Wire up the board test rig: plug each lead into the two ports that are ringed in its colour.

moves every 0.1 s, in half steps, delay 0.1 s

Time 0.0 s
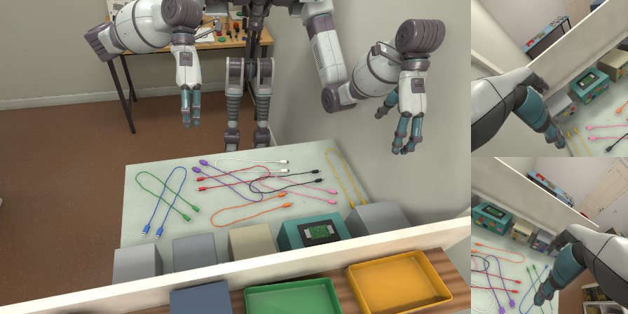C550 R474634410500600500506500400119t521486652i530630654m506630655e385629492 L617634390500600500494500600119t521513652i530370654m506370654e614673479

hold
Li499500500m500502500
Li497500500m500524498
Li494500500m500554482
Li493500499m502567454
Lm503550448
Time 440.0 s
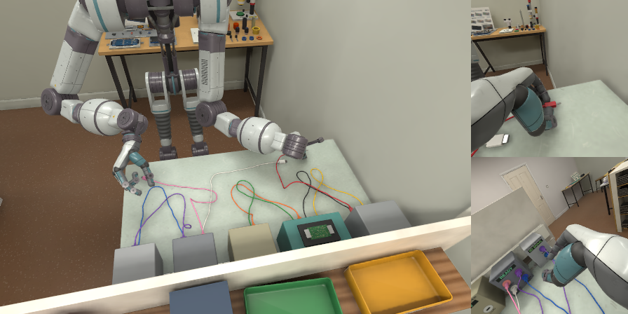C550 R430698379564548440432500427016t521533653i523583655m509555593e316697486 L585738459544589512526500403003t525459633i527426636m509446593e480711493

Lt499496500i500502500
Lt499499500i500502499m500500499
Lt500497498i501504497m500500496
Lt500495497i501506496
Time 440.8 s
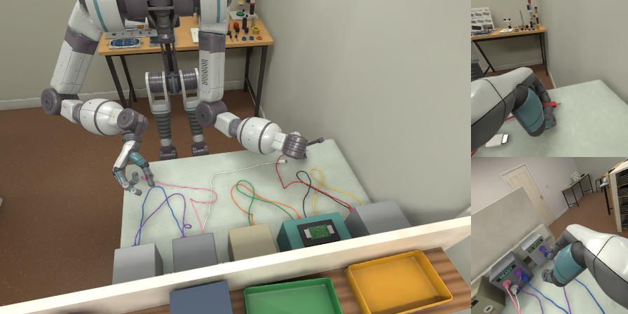C550 R430698379564548440432500427016t521533653i523583655m509555593e316697486 L586738460544589512526500403000t525457632i527430635m509446588e480711493

Lm500500496
hold
L500494500t500489496i502511495m500500496
L500476500t501482492i503517490m500499497e490494486
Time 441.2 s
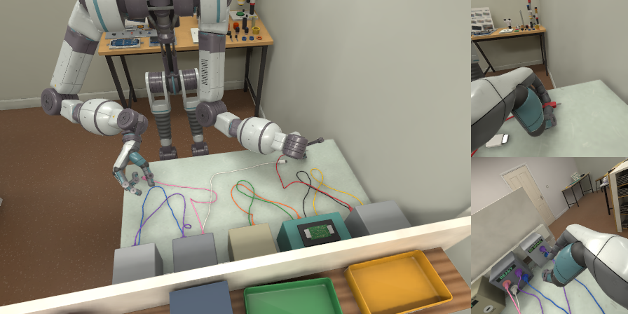C550 R430698379564548440432500427016t521533653i523583655m509555593e316697486 L586738460544589512526500403000t525457632i527430635m509446583e480711493

L500456496500504500500t502482491i504518489m500499497e488492481
L498442489498510499500t502485493i503516491m500499497e489492483
L498434478498520499500t501489496i501512494e496500499
L496430464498530499500t501491496i502511494e505504510
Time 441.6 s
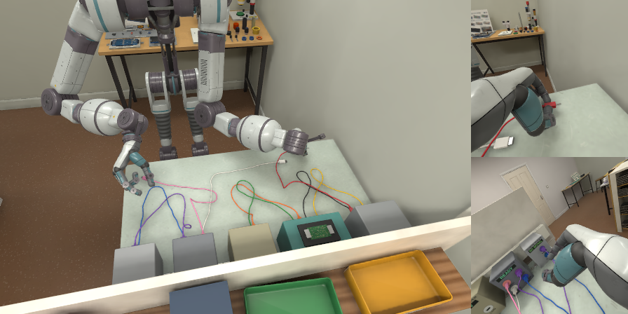C550 R430698379564548440432500427016t521533653i523583655m509555593e316697486 L585731459544589510523500403000t524457632i527430636m509444579e478710490

L497430452498538499500e515508518
L497434445498540499500t502488495i503513493e521508518
L496438441498540499500t502486494i503515491e529506515
L497444435498540499500t503484493i504517490e532506512
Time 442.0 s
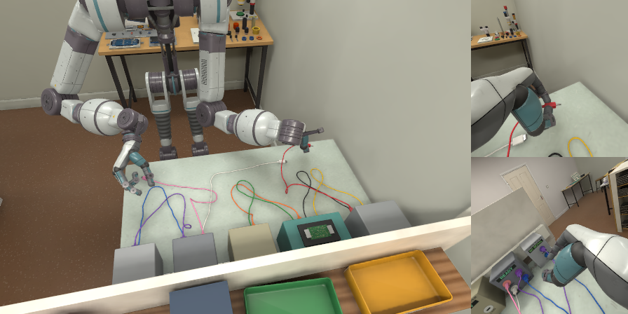C550 R430698379564548440432500427016t521533653i523583655m509555593e316697486 L585716449545589498499498400000t524457633i527430636m509444578e481711492

L496448430496540500500t503482491i503518488e540504508
L496458426496540500500t504480490i505520487e546504509
L497464422496540500500t504479489i505521486e552500509
L497476418497540501500e544498502
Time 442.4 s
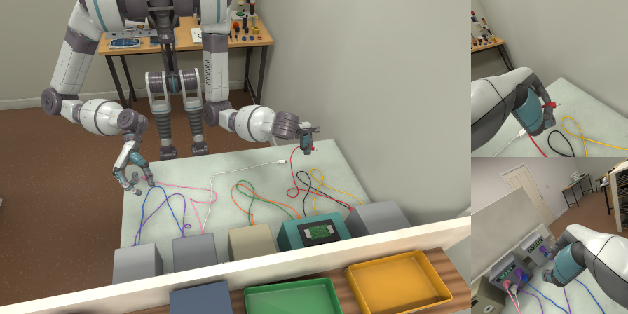C550 R430698379564548440432500427016t521533653i523583655m509555593e316697486 L584706435543589484472496404000t524457633i527430636m509444578e489712494

L497484416497540503500e528494493
L496494413495540502500e515494489
L496498413495540502500e512494490
L494508412497542503500e521496495
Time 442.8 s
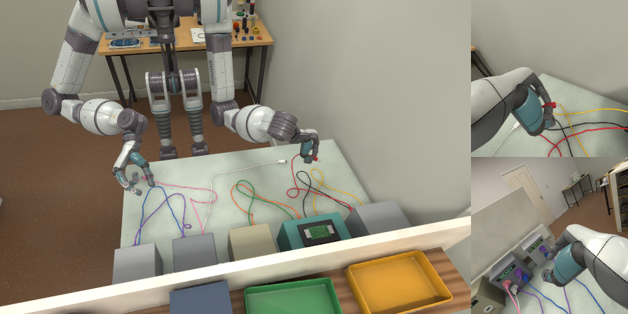C550 R430698379564548440432500427016t521533653i523583655m509555593e316697486 L583702418536589472447495415000t524457633i527430636m509444578e496710493

L495512415495540502500e532496501
L495516415495540502500e529496502
L493524416495540502500e520498499
L490530417497540503500e513498499
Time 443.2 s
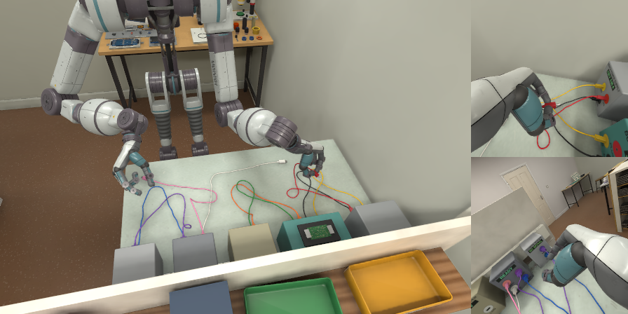C550 R430698379564548440432500427016t521533653i523583655m509555593e316697486 L582704400525589462426493433000t524457633i527430636m509444578e501709492

L492536420497540503500e531498507
L496538419495540502500e564494517
L500542425497536503500e587488524
L506540434497528503500e594482518
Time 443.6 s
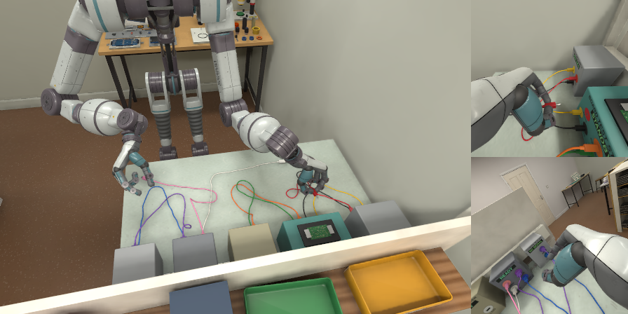C550 R430698379564548440432500427016t521533653i523583655m509555593e316697486 L579710383513589456411491456000t524457633i527430636m509444578e508708492

L510528446497518503500e573478506
L508526460e539484493
L506514472
L501508485
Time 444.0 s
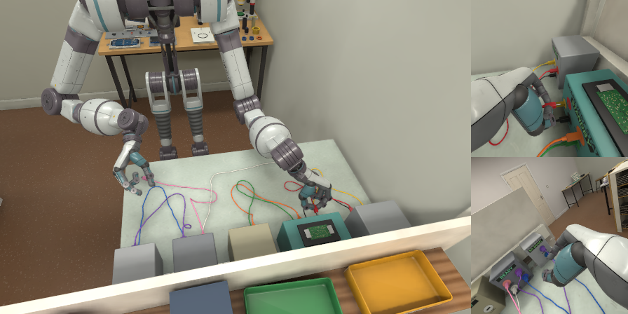C550 R430698379564548440432500427016t521533653i523583655m509555593e316697486 L581716371506589454406490469000t524457633i527430636m509444578e522704493

Lt504483491i504518488
L502500501t503486494i503515491m500499498
Lt503491496i502511493
Li502511494m500499500
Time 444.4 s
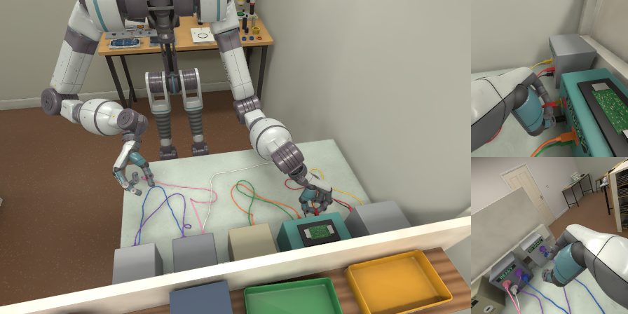C550 R430698379564548440432500427016t521533653i523583655m509555593e316697486 L581717369505588454406489469000t524457633i527430636m509444578e522704492

Lm500500501
hold
hold
hold
L502500494500498500500
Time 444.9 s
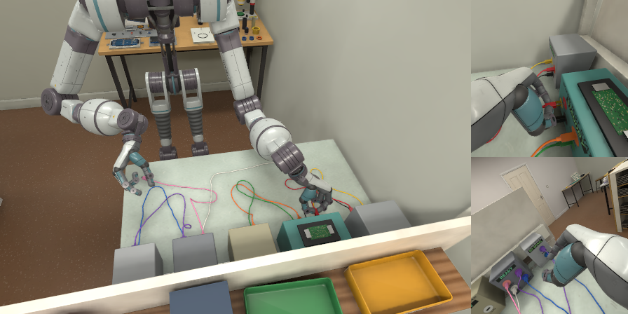C550 R430698379564548440432500427016t521533653i523583655m509555593e316697486 L581717369505588453406489469000t525457633i527430636m509443577e522704492

L504500489500496500500
L503500486
L502500488
L501500492
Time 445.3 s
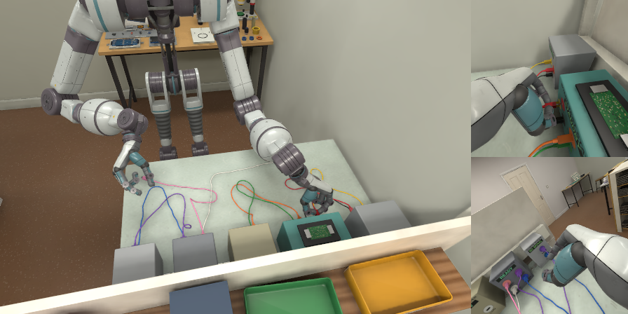C550 R430698379564548440432500427016t521533653i523583655m509555593e316697486 L581717368506588454406489467000t525457633i527430636m509443577e522703490

L500500494
L500502494
hold
Lt502488495i503513492m500501501
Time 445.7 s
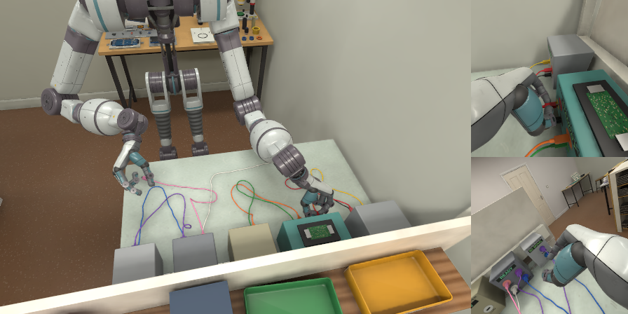C550 R430698379564548440432500427016t521533653i523583655m509555593e316697486 L581717366506588454406489467000t525457633i527430636m509443577e522703489

Lt502486494i503515491
Lt503484493i504516490
Lt503482491i503518488
Lt504480490i504520487
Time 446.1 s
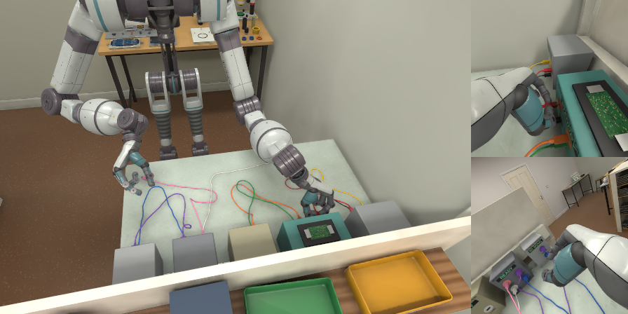C550 R430698379564548440432500427016t521533653i523583655m509555593e316697486 L581717366506588453406489467000t525457633i528430636m509444578e522702489

Lt504479489i505521486
hold
L501502496t504478488i505522485
L500502494t504477488
L500502489i505523484
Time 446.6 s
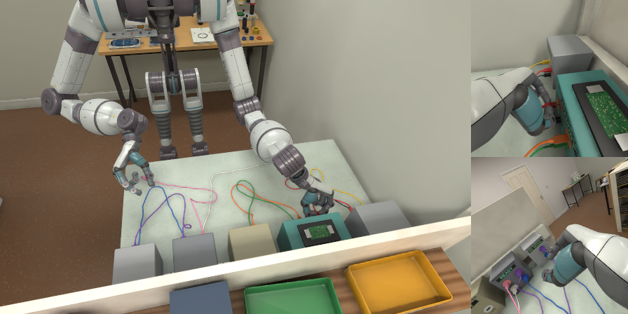C550 R430698379564548440432500427016t521533653i523583655m509555593e316697486 L582717366506588453406489467000t524457633i527430636m509444578e522702489

L501502485
L502502484
L501502485
L501502485
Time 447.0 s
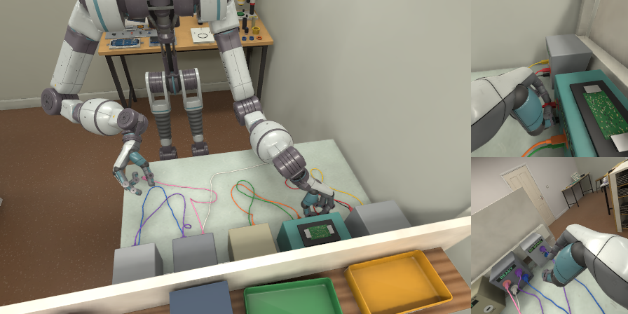C550 R430698379564548440432500427016t521533653i523583655m509555593e316697486 L582718365506588454406489467000t524456633i527430636m509444578e522702487

L502502484
L503502482500500500500
L503504482
L501504485
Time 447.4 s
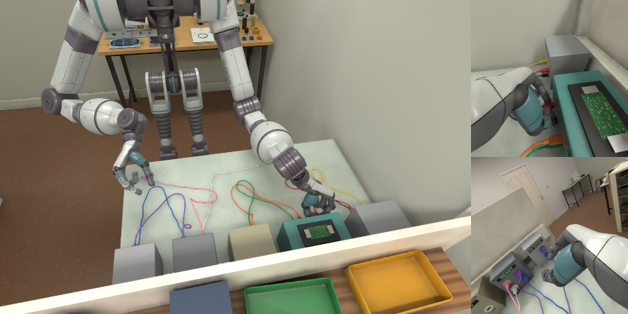C550 R430697379564548440432500427016t521533653i523583655m509555593e316697486 L582717363506588453406489467000t522456633i528430636m509444578e522701486

L500504487t506478488i505523485
hold
L501504485
hold
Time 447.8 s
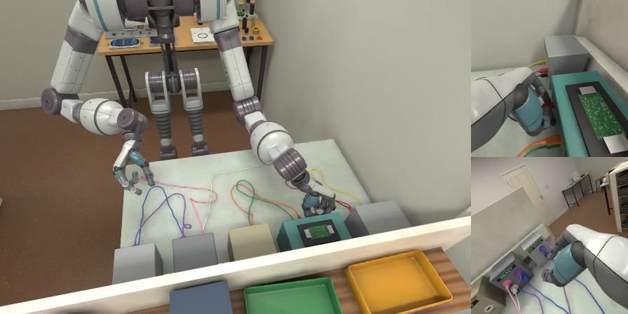C550 R430697379564548440432500427016t521533653i523583655m509555593e316697486 L582717363506588453406489467000t521456633i527430636m509444578e522701485

hold
L502504490
L501502492
L500502496
L501500498
hold
L498502499t505483491i504518489
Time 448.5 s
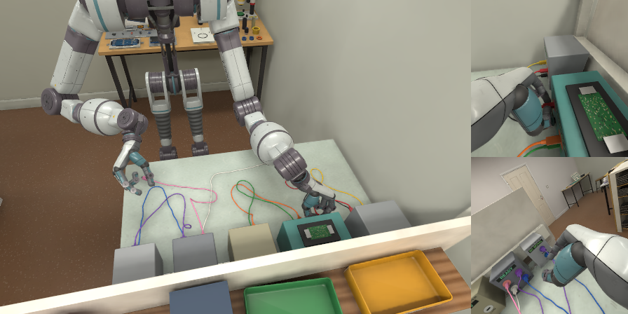C550 R430698379564548440432500427016t521533653i523583655m509555593e316697486 L582717363506588453406489467000t521456633i527430636m509444578e522701486

L499502497t501494498i501507497
Lt500501500i500499500
hold
Lt500501500i500499500
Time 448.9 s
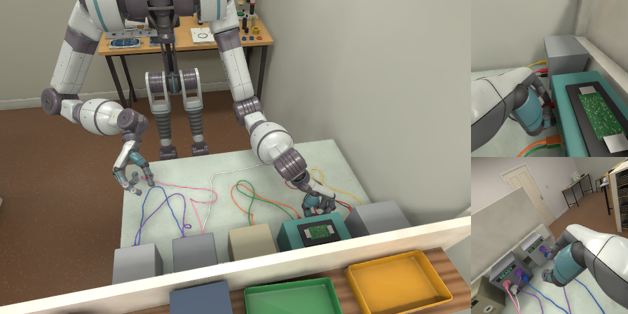C550 R430698379564548440432500427016t521533653i523583655m509555593e316697486 L582717363506588453406489467000t521457633i527429637m509444578e522701486

Lt500501500i500499500
Lt500503500i499497500
Lt501508501i499492499m500501504
Lt502507500m500501507
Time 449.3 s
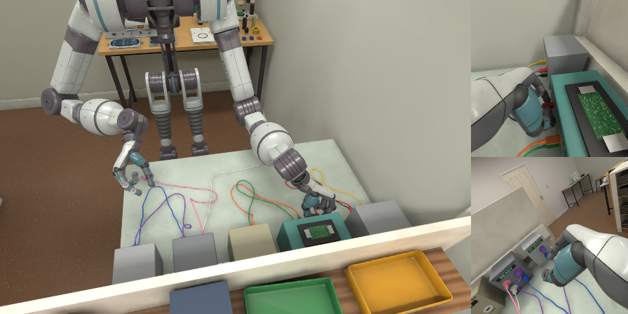C550 R430698379564548440432500427016t521533653i523583655m509555593e316697486 L582717362506588453406489467003t521459633i526426637m509444578e522701485

Lt502503500i499496499m500500507
Lt502499500i500500499m500500508
Lt501497500m500500507
Li500501500m500500506
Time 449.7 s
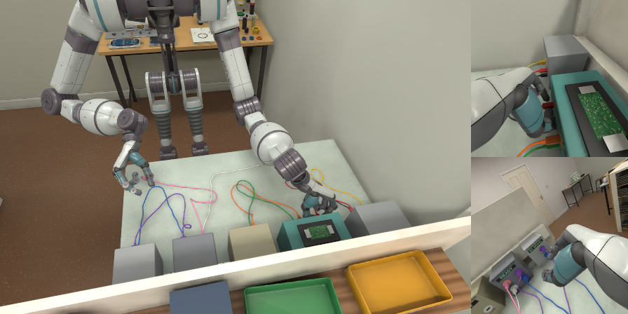C550 R430698379564548440432500427016t521533653i523583655m509555593e316697486 L582717362506588453406489467010t524463633i526421635m509445588e522701485

hold
hold
R516502514502498501500 L497482514t500505500i499496500
R533504532503494499500 L494462528500502500500e510506519
R550508549503490497500 L494450538502510501500m500500501
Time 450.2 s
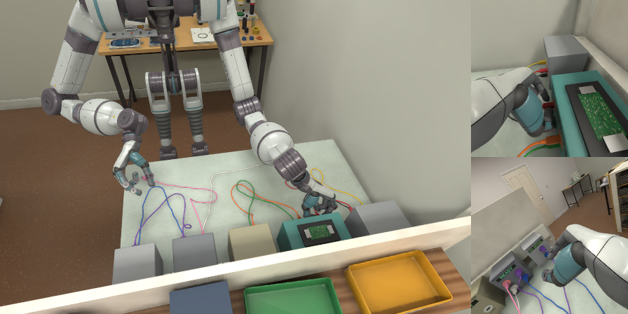C550 R431698380564548440432500427016t521533653i523583655m509555593e317697486 L582716363506588453406489467008t524462633i526421636m509445592e522701486

R557508558505488498500 L493454542504520501500
R567510568508486496500e525518514 L493468547506528500500
R573512572508484495500e524518511 L494486551506534500500
R577514574508482495500e526518512 L493498553507538498500
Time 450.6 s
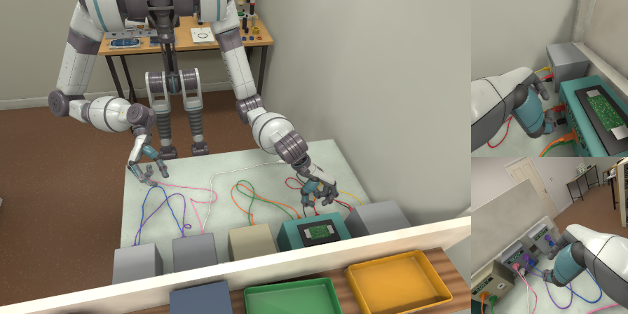C550 R442699391570549447438504422016t521533653i523583655m509555593e321701489 L580708372501589455403490478014t524466633i526417636m509445593e526703493

R579512574508480495500e531522514 L492504555509538499500
R579510574508480495500e534520513 L492506555509538499500
R578514576508482495500e534520513 L493510553506538500500
R577512574506482496500e536518511 L493510553504538500500
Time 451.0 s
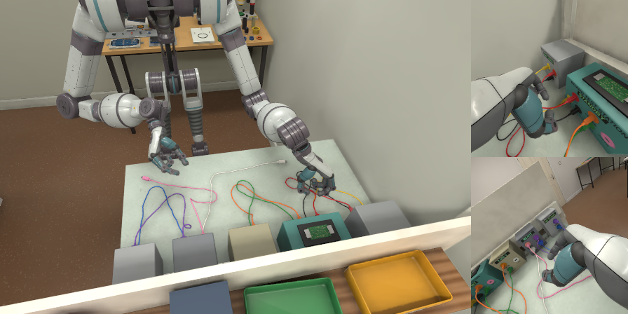C550 R458702407577549459448511415016t521533653i523583655m509555593e328705492 L578708383491592461400492503014t524466633i526417636m509445593e533705508

R574512570508482496500e536518511 L493512553507538498500
R566510563508484496500e534516511 L493514553507538498500
R558508556506488496500e531514509 L493512553505538498500
R545508545503492497500e527514512 L491512552505538498500
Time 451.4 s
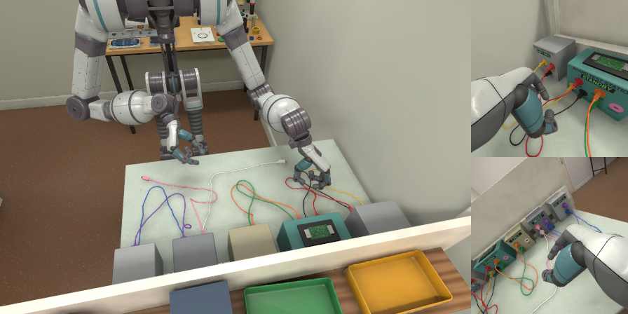C550 R473704421583548471459517410016t521533653i523583655m509555593e335709495 L576710394484594469404493528014t524466633i526417636m509445593e540705523

R534506534e525514514 L491514552506538496500
R520504520503498499500 L494514551506538496500
R509502510 L492512550504538495500
L491512552503538497500
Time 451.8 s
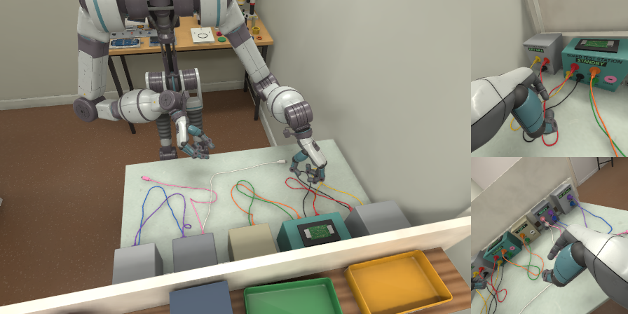C550 R481705429584547475462519409016t521533653i523583655m509555593e341712497 L575713404480595477415495552014t524467633i526417636m509445593e547702538

R500502500 L491514552503538497500
L491512552504536495500
L491514552502536494500
L491514552502538494500
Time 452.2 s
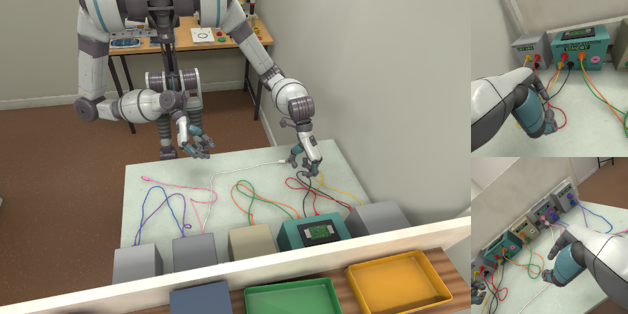C550 R481706429585547475463519409016t521533653i523583655m509555593e341712497 L573716415479597485431496572014t524466633i526417636m509445593e554697552

L491516552502538494500
L491518552502538494500
L492520550501538496500
L492524550501538496500
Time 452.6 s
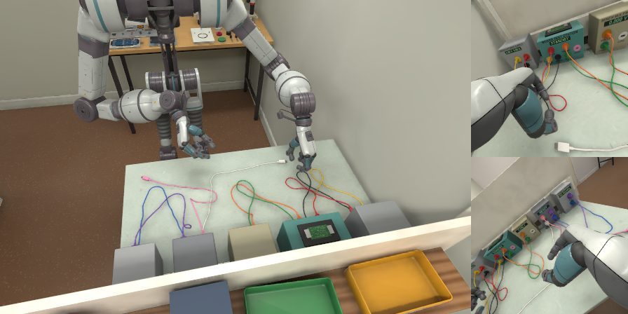C550 R481706429585547475463519409016t521533653i523583655m509555593e341712497 L571719426481598492452498588014t524466633i526417636m509445593e559689566

L491526548500536494500
L491532546500536494500
L490534543500534496500
L494536538499524497500
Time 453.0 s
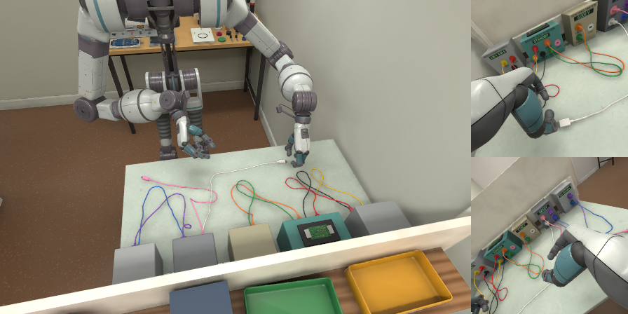C550 R481706429585547475463519409016t521533653i523583655m509555593e341712497 L569724436485599497476499597014t524466633i526417636m509445593e564681577

L494534532500512500500
L497524520500504500500
hold
hold
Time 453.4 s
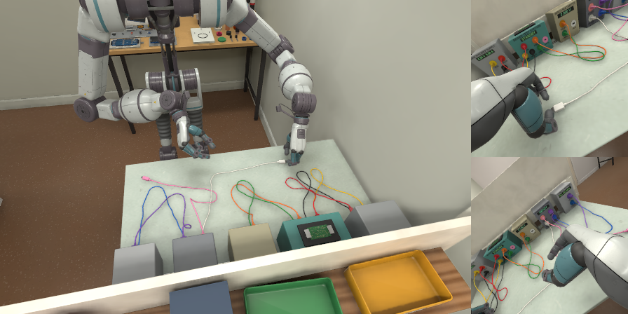C550 R481706429584547475463519409016t521533653i523583655m509555593e341712497 L568730442486599498488500599014t524466633i526417636m509445593e564678583

hold
L493510502
L485520505500502500500
L485528505
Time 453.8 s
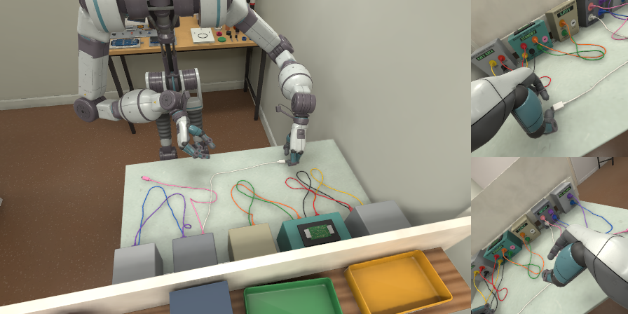C550 R481706429584547475462519409016t521533653i523583655m509555593e341712497 L568731442486599498488500599014t524466633i526417636m509445593e564678583

L490528503
L496526500
L498520499
L500510500
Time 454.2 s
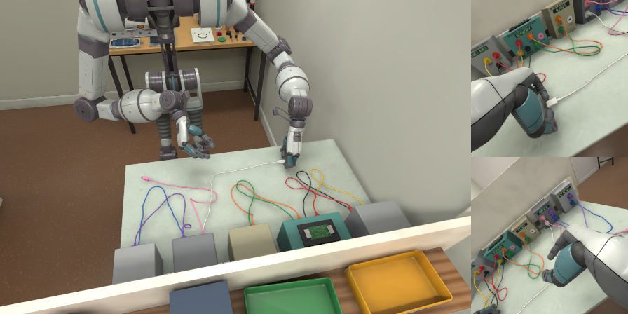C550 R481706429584547475462519409016t521533653i523583655m509555593e341712497 L565737443486599498489500599014t524466633i526417636m509445593e561680584

Li500499500
Lt500499501i500501501
Lt500496501i500504501
hold
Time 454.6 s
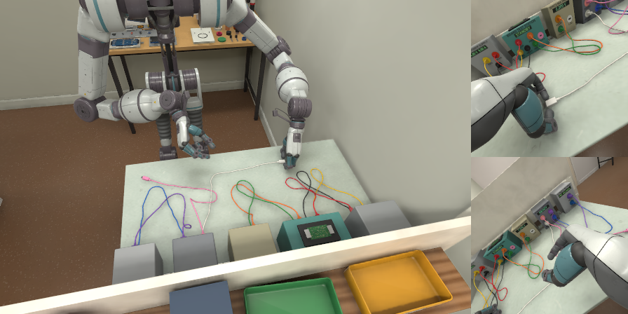C550 R481706429584547475462519409016t521533653i523583655m509555593e341712498 L565737443486599498489500599014t524466633i526418635m509445593e561680584

Lt500496500i500505500
Li500505500
hold
Lt500498500i500504500
